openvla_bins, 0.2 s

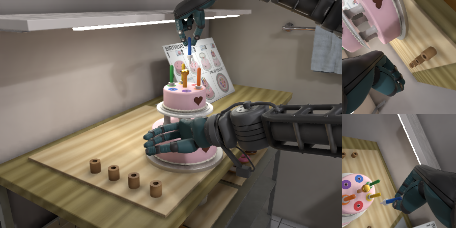R 48 -204 843, 3 77 64, -100 -3 8, 0, tips 15 34 124, 16 53 125, 6 45 63, -10 43 56. L -41 76 650, -96 26 -6, 8 10 -99, 0, tips 14 -42 123, 21 -51 125, 4 -51 125, -13 -51 122. Base. Camera 1288, 0 -94 -34

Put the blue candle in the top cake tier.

113 131 103 129 140 132 0 128 128 128 128 128 128 128 128 128 128 128 128 128 128 128 128 128 128 0 128 128 128 128 128 128 128 128 128 128 128 128 128 128 128
